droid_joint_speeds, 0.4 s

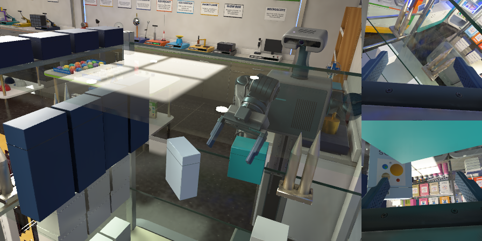R joints 75 -18 67 -27 -97 16, 835 -96 115, 72 -19 -67, 25 97 0, 110. L joints 35 103 101 -113 67 65, 504 695 274, 81 47 -36, 59 -69 43, 110. Torso joints 937. Camera 1505 61 486, -84 -38 -40, -43 90 5

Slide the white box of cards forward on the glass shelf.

[0.11, 0.03, -0.30, -0.38, -0.09, 0.49, 0.00, 0.00, 0.00, 0.00, 0.00, 0.00, 0.00, 0.00, 0.000]
